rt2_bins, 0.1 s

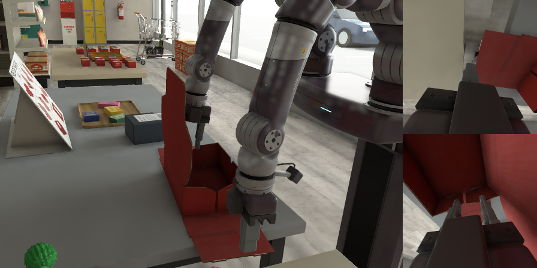R 456 -125 83, 12 0 -99, 99 -7 12, 46. L 424 304 45, 0 0 -100, 3 -100 0, 0. Base. Camera 659 834 472, -23 -91 -34, -97 23 4

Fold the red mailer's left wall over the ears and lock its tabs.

0 128 128 128 128 128 128 131 128 128 127 128 128 128 254 128 128 128
